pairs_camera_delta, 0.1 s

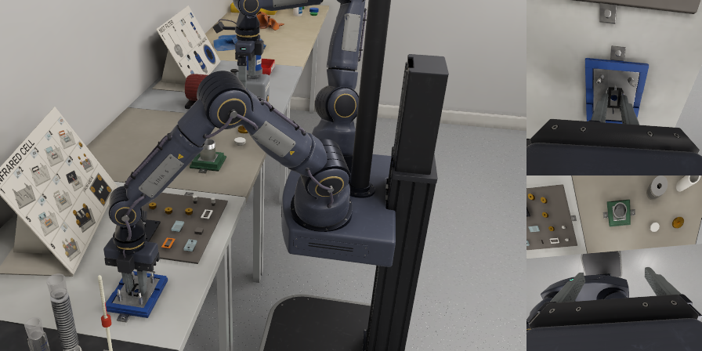R -46 -287 1682, -1 87 50, 20 -49 85, 110. L -294 259 1314, -1 87 50, 98 11 -17, 22. Base. Camera 900, 1 -87 -50

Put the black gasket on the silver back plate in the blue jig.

R: position x=+0 y=+0 z=+0 rotation rx=+0.0 ry=+0.0 rz=+0.1 | L: position x=+0 y=+0 z=-1 rotation rx=-0.1 ry=+0.0 rz=+0.0 grip=+15 | base forward=+0 left=+0 turn_left=+0.0
